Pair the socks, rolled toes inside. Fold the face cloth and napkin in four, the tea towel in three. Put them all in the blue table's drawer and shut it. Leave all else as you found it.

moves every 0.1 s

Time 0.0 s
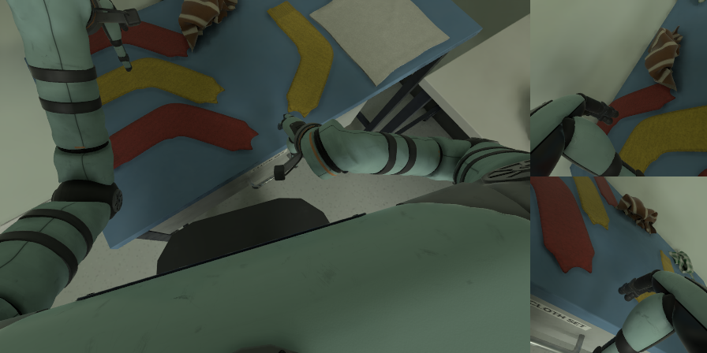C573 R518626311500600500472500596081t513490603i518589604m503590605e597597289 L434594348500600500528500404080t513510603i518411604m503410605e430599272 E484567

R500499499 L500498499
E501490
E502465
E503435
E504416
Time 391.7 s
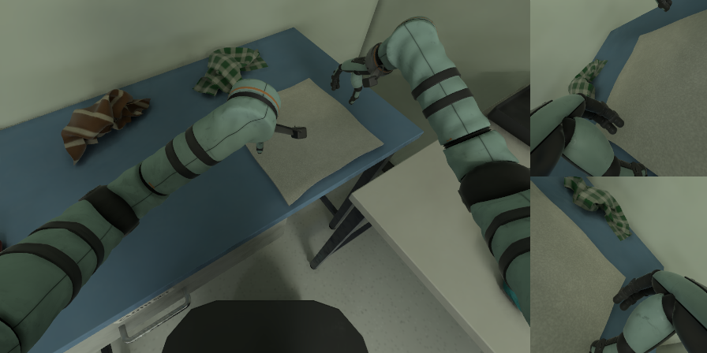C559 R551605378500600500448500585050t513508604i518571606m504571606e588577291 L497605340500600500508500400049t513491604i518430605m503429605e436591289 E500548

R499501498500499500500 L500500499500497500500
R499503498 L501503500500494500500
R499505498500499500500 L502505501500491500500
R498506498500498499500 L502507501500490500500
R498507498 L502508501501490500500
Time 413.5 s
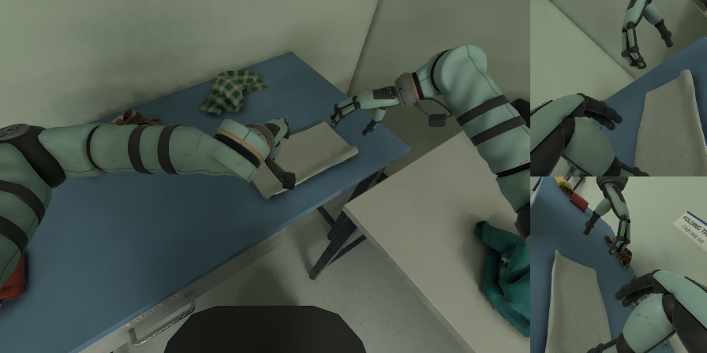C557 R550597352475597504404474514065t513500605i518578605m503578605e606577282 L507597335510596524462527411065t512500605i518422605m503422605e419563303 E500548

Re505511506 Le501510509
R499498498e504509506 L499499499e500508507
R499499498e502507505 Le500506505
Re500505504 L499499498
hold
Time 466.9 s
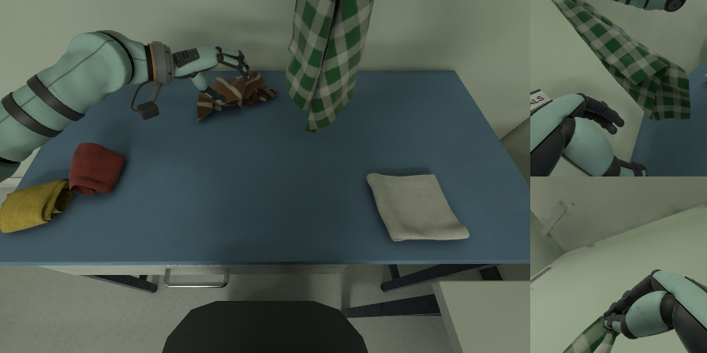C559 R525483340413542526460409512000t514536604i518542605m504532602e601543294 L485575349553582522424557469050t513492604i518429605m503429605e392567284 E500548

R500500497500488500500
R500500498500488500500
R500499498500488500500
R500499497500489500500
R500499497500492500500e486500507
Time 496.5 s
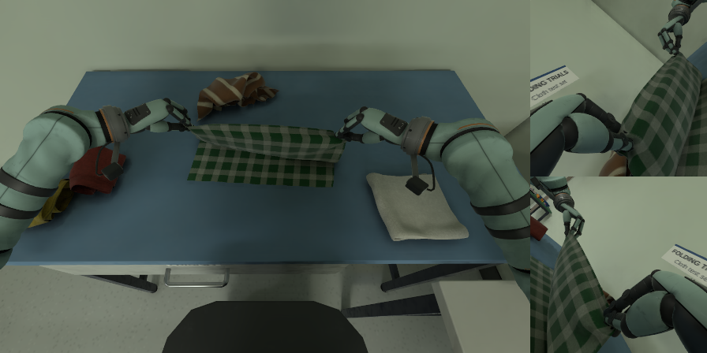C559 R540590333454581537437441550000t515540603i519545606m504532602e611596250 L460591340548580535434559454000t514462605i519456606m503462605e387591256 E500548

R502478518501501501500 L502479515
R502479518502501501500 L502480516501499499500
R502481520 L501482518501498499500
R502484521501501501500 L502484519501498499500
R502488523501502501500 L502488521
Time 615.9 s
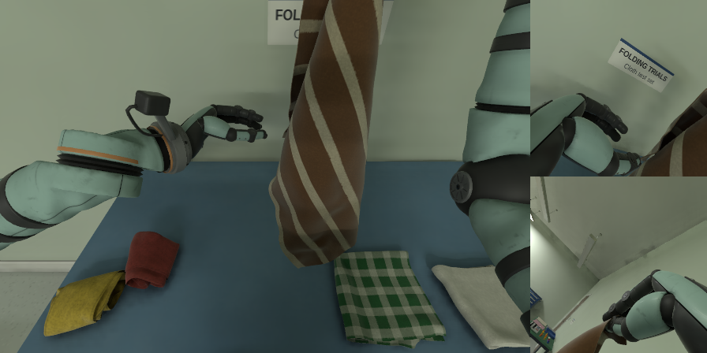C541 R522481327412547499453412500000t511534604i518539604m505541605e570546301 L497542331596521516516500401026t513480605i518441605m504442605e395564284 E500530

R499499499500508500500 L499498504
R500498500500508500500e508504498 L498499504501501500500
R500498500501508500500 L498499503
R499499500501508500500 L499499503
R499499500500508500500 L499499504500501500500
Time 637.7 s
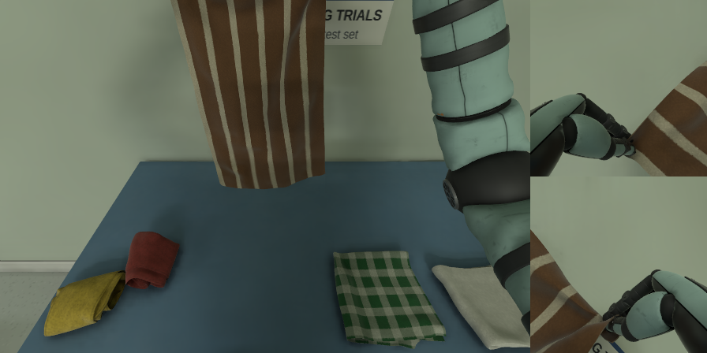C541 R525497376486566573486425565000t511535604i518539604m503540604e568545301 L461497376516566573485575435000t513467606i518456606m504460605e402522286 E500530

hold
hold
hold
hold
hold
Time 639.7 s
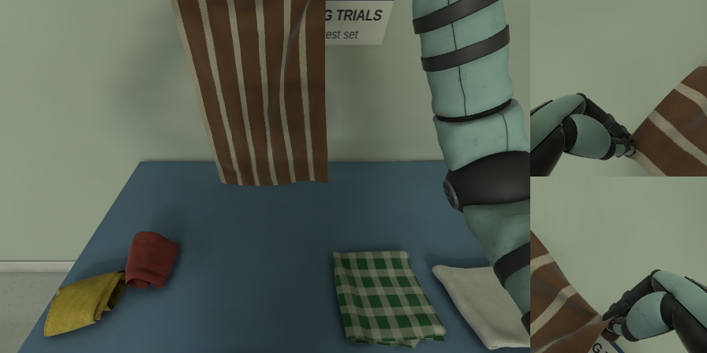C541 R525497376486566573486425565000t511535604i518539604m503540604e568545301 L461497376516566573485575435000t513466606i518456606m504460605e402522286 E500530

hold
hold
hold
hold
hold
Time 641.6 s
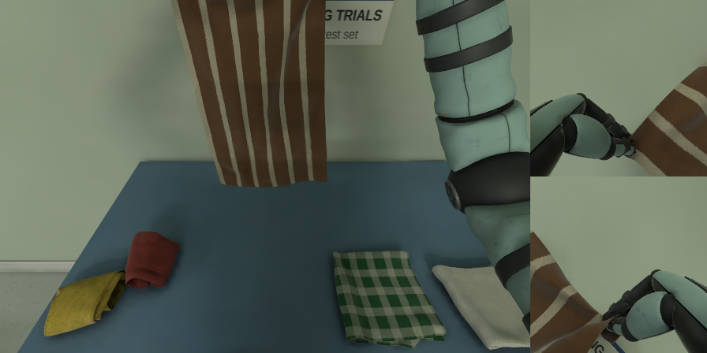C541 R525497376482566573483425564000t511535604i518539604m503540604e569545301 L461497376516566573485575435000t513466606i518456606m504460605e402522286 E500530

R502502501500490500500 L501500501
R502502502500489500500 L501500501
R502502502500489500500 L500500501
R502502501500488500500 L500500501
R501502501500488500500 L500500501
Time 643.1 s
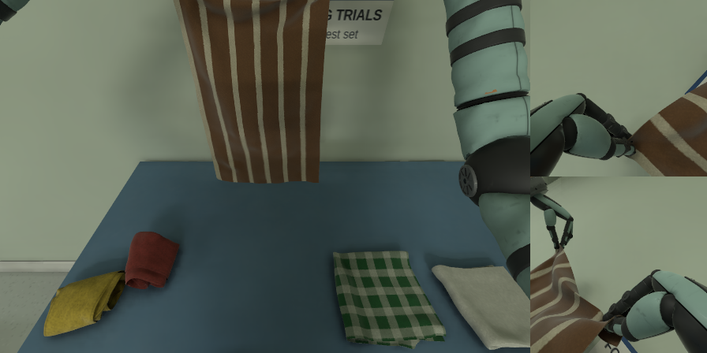C541 R525504381441567545446426540000t510535604i518538604m503541605e571541300 L461500381516566573485575435000t513466606i518456606m504460605e404524288 E500530

R501502501500489500500 L500500501
R500502501500490500500 L500500500
R500501500500493500500 L500499500
R500500499500495500500
hold
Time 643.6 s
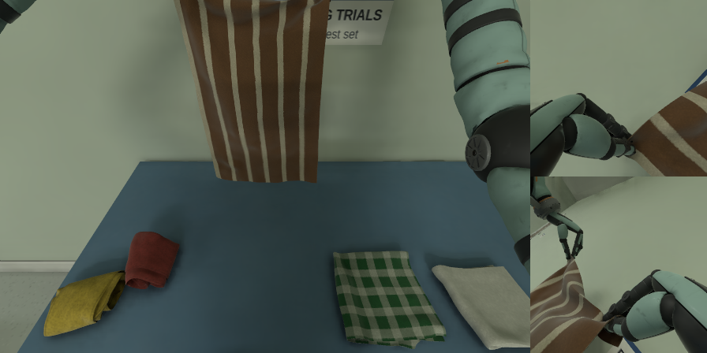C541 R525505383435567536441425532000t510535604i518538604m503541605e567531300 L461500382516566573485575435000t513466606i518456606m504460605e404524288 E500530

hold
hold
L500499499
hold
R500499497500499500500
hold
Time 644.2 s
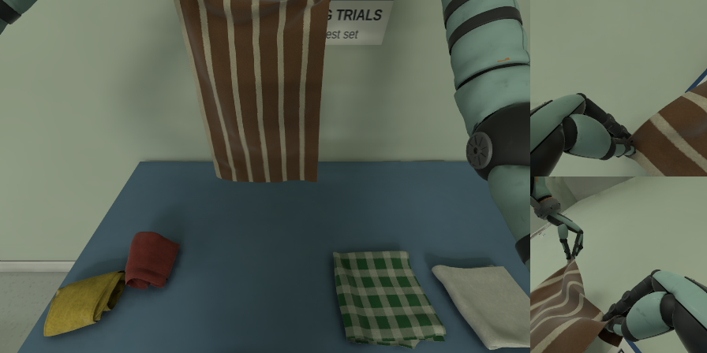C541 R525505383435567536441426532000t510535604i518538604m503541605e567530299 L461500382516566573485575435000t513466606i518456606m504460605e404524288 E500530

hold
hold
L501498498
R501500496
R501500495 L501498497
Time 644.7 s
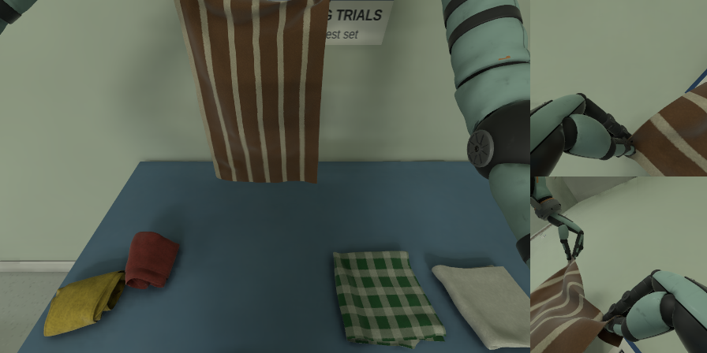C541 R525505383435567535441426532000t510535604i518538604m503541605e567530299 L461500382516566573485575435000t513466606i518456606m504460605e405524288 E500530

R500499495
L501498498
hold
hold
hold
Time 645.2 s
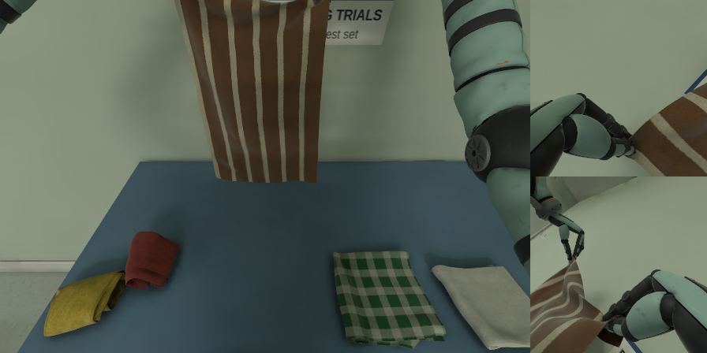C541 R525505382435567535441426532000t510535604i518538604m503541605e567532300 L461500382516566573485575435000t513466606i518456606m504460605e404524288 E500530

hold
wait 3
E500509
E500530
E500555
E500568
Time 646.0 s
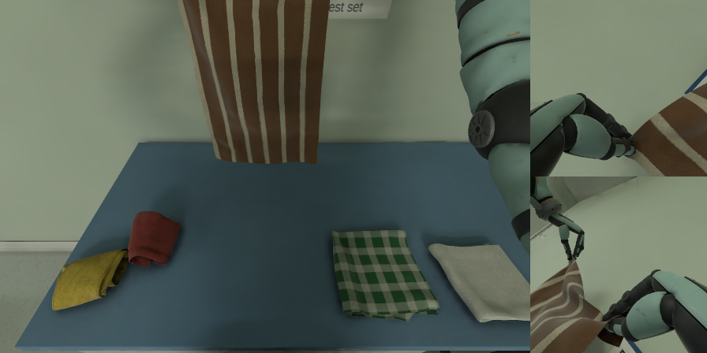C547 R525503384435567535441426532000t510535604i518538604m503541605e567529301 L461498383516566573485575435000t513466606i518456606m504460605e404522290 E500536

E500560
hold
hold
hold
hold
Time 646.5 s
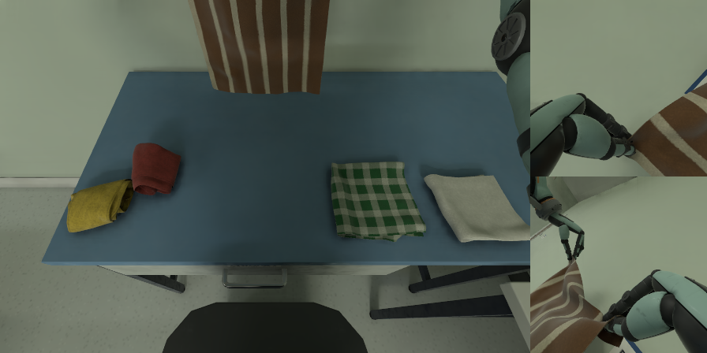C559 R525499387435567535441426531000t510535604i518538604m503541605e567526305 L461494387516566573485575435000t513466606i518456606m504460605e404518293 E500548

hold
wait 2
R500499498500501500500 L499499500
R500500500501503500500 L498500502
R499501502501505501500 L497501505
R498502504500505501500 L496502507
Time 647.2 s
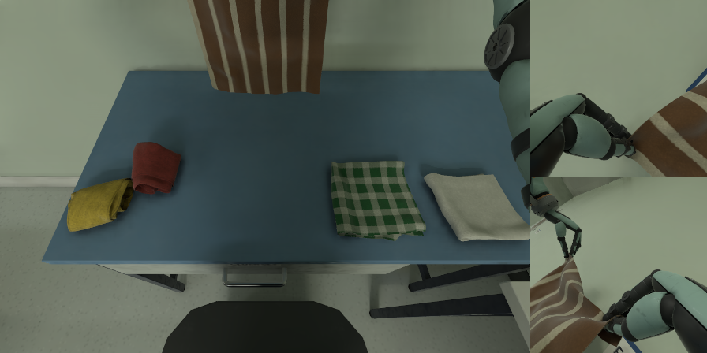C559 R524500389436566539443425534000t510535604i518538604m503541605e567528305 L460495389516567573485575435000t513466606i518456606m504460605e405519294 E500548

R498502505500506501500 L496502508
R498501505501507501500 L496502508
R498501505501507501500 L496503508500500499500
R498501505501507501500 L495503509
R499502505501507501500 L495502508
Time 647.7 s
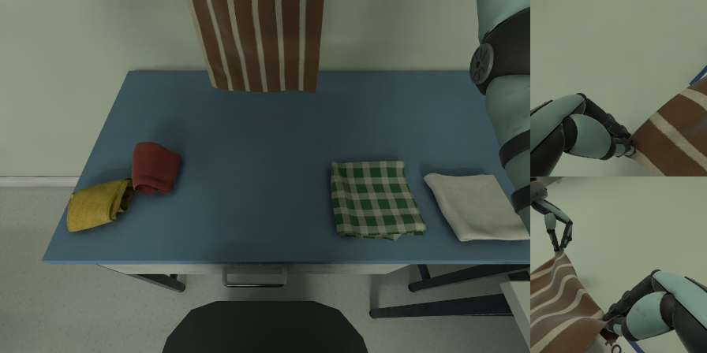C559 R523501393440565547449424540000t510535604i518538604m503541605e567533306 L457497394516567573486575435000t513466606i518456606m504460605e407520295 E500548

R499501505501506501500 L496502507e506499504
R499500503501504500500 L497501505
R499500501500503500500 L498500503
R500499499
R501499498500501500500
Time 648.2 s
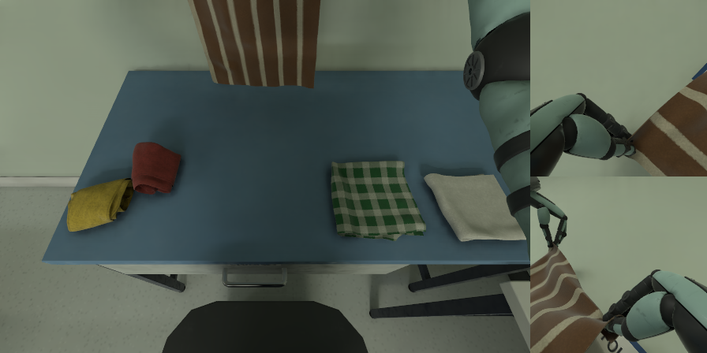C559 R523502396443564551452423543000t510535604i518538604m503541605e566534306 L456499398516567573486575435000t513466606i518456606m504460605e408520296 E500548

hold
hold
hold
hold
hold
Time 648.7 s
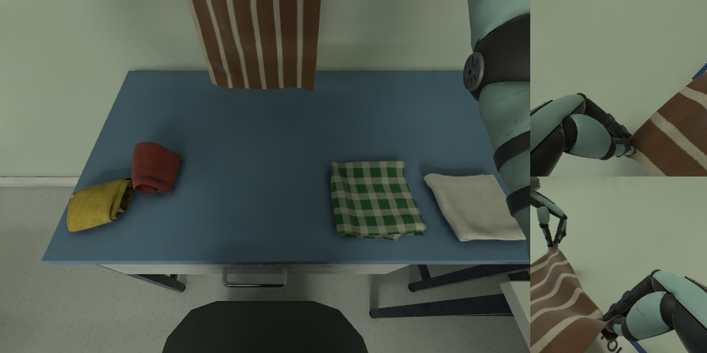C559 R523502396443564552452423543000t510535604i518538604m503541605e567535306 L456499398516567573486575435000t513466606i518456606m504460605e408520296 E500548

hold
hold
hold
hold
hold
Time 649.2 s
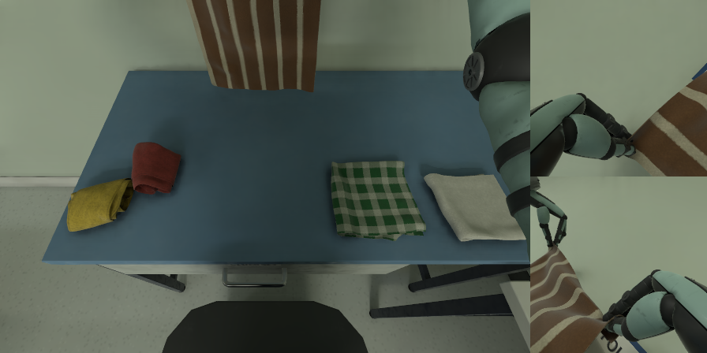C559 R523502396443564552452423543000t510535604i518538604m503541605e567535306 L456499398516567573486575435000t513466606i518456606m504460605e408520296 E500548

hold
hold
R501501497 L500502498499500500500
R501505497 L500506497
R501509496499499499500 L500511495499500501500
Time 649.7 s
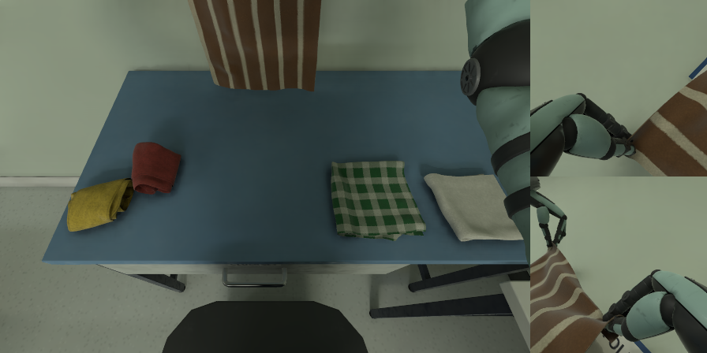C559 R523504396444565551452424543000t510535604i518538604m503541605e567536306 L456501397516567572486574434000t513466606i518456606m504460605e407521296 E500548

R501512495499498498500 L500514494498500501500
R501514493499497498500 L500516492498500500500
R500514490498497498500 L500517490497500501500
R500514488498497498500 L500515487497500501500
R501512485498496498500 L500513484497501500500
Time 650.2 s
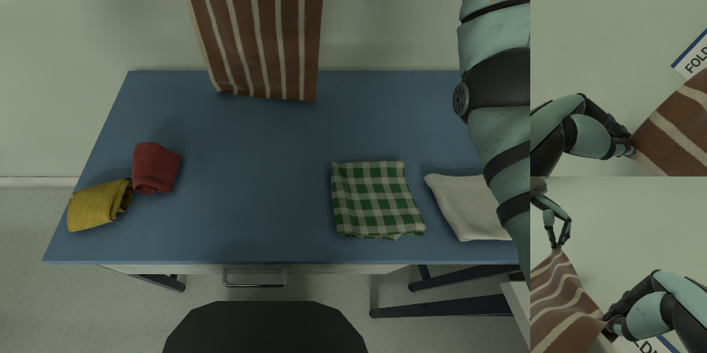C559 R522512392443568547448426543000t510535604i518538604m503541605e569544306 L456510393515570569485571431000t513466606i518456606m504460605e402525294 E500548

R501511483498495498500 L501511483496501501500
R501511483499495498500 L500510482496501501500
R501510482499495498500 L500510481497502501500
R501509481498495498500 L500510482496502501500
R501509482498495497500 L500509482496502501500
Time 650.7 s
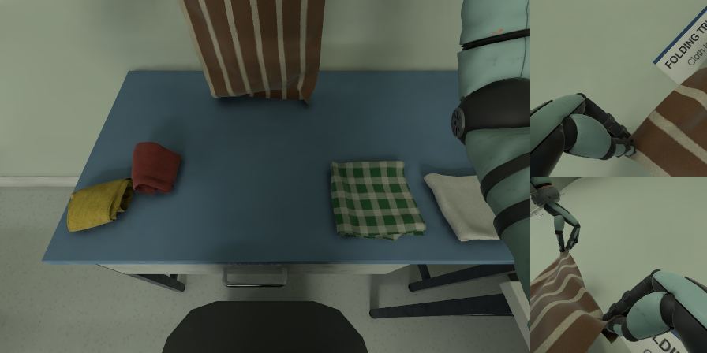C559 R523519383442571540441430540000t510535604i518538604m503541605e574552305 L456517384516575564482566427000t513466606i518456606m504460605e395526289 E500548

R501510482498495497500 L501509481496502501500e491498492
R500510482498495498500 L500510482496502501500
R500510483498495498500 L500511483496502501500
R501511483498495497500 L501511483496502501500
R501512483499495497500 L500511483496502501500
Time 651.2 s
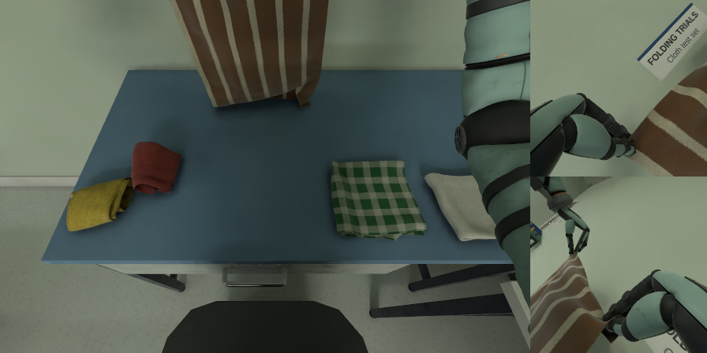C559 R523526373443575532434434537000t510535604i518538604m503541605e578558303 L456524374516580558478560423000t513466606i518456606m504460605e390526284 E500548

R500512484499496498500 L500511483496502501500
R500511484498496498500 L500512483496502501500
R501511484498496497500 L501512483495502501500
R501512484499496497500 L501512484495502501500
R500512484499495498500 L500512484496502502500
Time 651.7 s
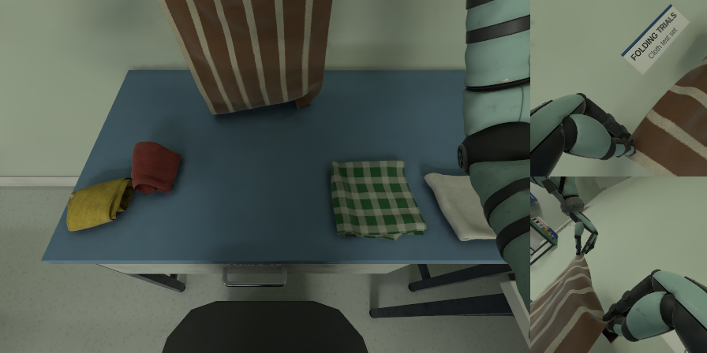C559 R523534365444579527429438533000t510535604i518538604m503542605e582564300 L456532365517584551474553420000t513466606i518456606m504460605e386526280 E500548

R500512484498495497500 L500512484496502502500
R500512484498496497500e501509495 L500512484496503501500
R500512485499496498500 L500512484495503501500
R500513485499496497500 L500512483495503502500
R501513484498496497500 L500513484496503502500
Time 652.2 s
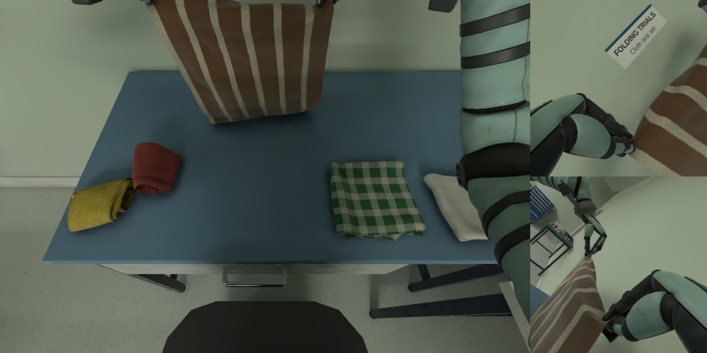C559 R522541358447582522424442529000t510535604i518538604m503542605e584570297 L456540357517588544469547417000t514465605i518456606m504464603e382527276 E500548

R501512484498496497500 L501512485496502502500
R500512485499496497500 L501512485495502502500
R500512485499496497500 L500513484495503501500
R500513485499497497500 L500513484496503501500
R500512485499497498500 L500512485496503502500
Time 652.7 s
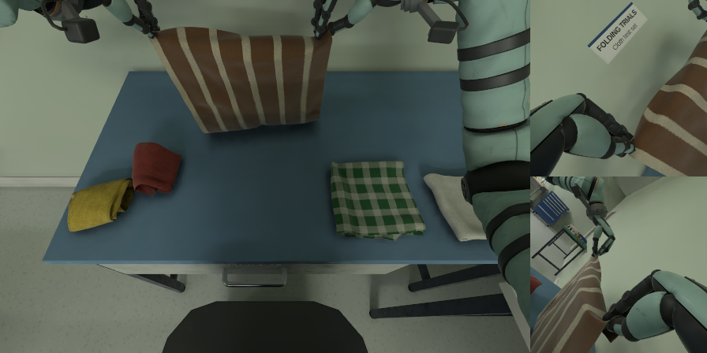C559 R522550349450585516419448525000t510535604i518538604m503542606e588575293 L456548348516592536463539416000t514465605i518456606m504464603e379527272 E500548

R501511487499497498500 L501510486496503502500
R501508490499497498500 L501508489497502501500
R500505492 L500505493497501501500m500506496
R500501496500499499500 L500502496
R501499498
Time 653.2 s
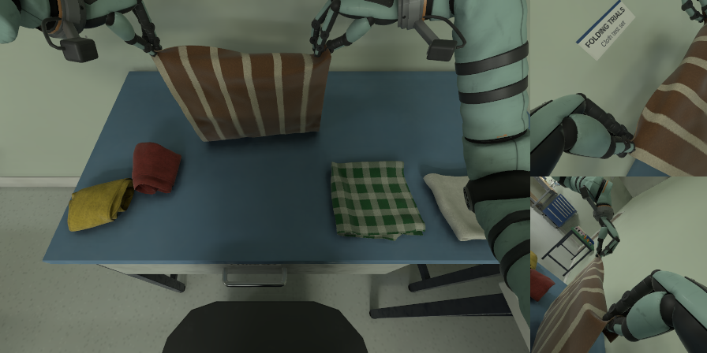C559 R522554345452587514417450523000t510535604i518538604m503542606e590578291 L456552344515594531460534415000t515464605i518456606m504465602e378527270 E500548

hold
hold
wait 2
R501498500
R501498501 L500498499
hold
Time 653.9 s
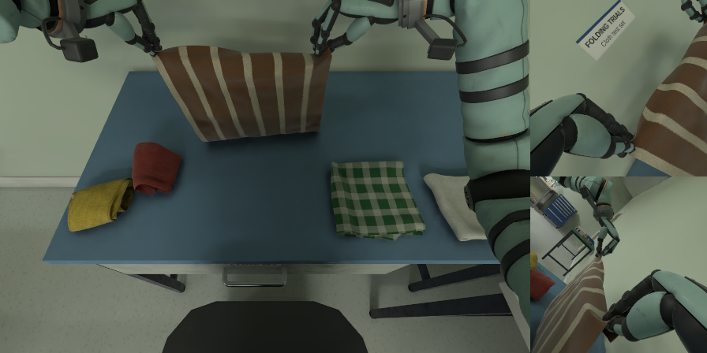C559 R522554345452587514416450523000t510535604i518538604m503542606e590577291 L456552344515594531460534415000t515464605i518456606m504465602e378527270 E500548

Rm502488493
hold
hold
Re504497501
R500498499e518486499
Re528475496
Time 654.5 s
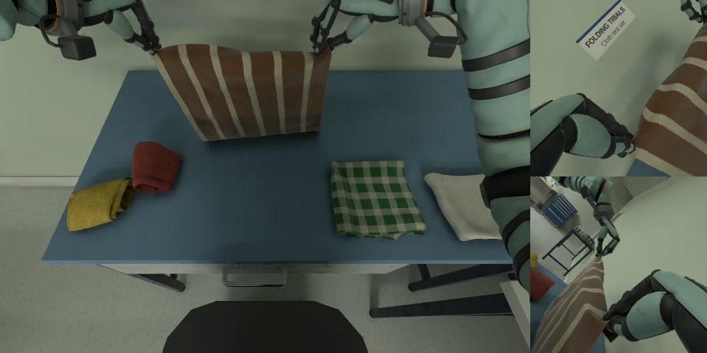C559 R522553345452587514416450523000t510535604i518538604m503542606e594574291 L456552344515594531460534415000t515464605i518456606m504465602e378527270 E500548

Re530470494
Re527468494
Re523467494 L500499499
Re517472495
hold
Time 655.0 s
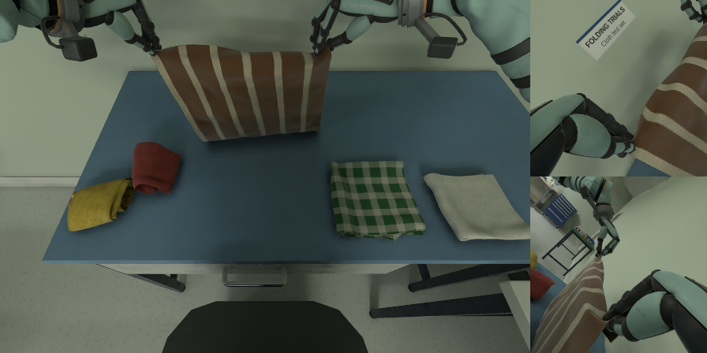C559 R522553346452587514416450523000t510535604i518538604m503542606e607557288 L455552344515594531460534415000t515464605i518456606m504465602e378527270 E500548

R501499499
hold
hold
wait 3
R500501496 L500501497500501500500
R500503493500499499500 L500504494499501501500
